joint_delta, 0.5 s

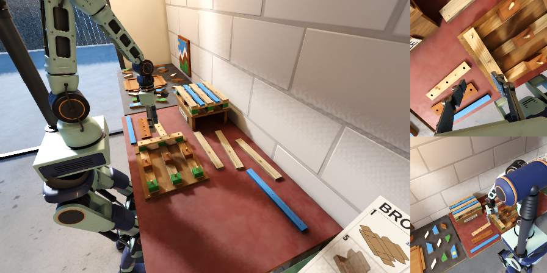R joints -16 10 6 140 -3 30 44, 309 107 110, 0 -1 -100, -35 -94 0, 72. Torso joints 352. Base. Camera 222 -754 630, 31 75 -59, 92 -39 -1

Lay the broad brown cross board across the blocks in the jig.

R397512494478505512802500
